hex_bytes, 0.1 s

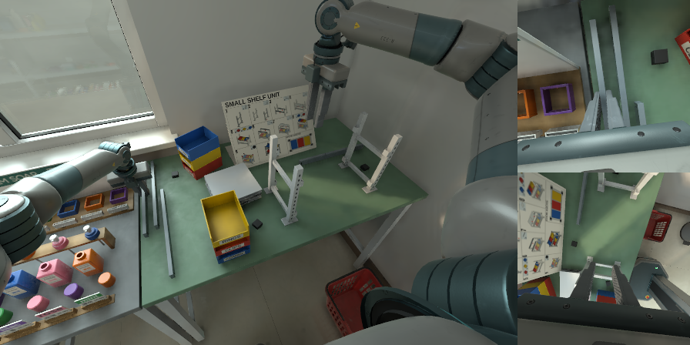R 167 356 583, 0 100 -1, 43 -1 -90, 36. L -460 683 572, -9 97 24, 93 0 37, 12. Base. Head -26 45. Camera 700, 0 71 71, 100 0 0

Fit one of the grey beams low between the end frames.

800800800800800800B8581C7FF77D800800800FF4800800800800800
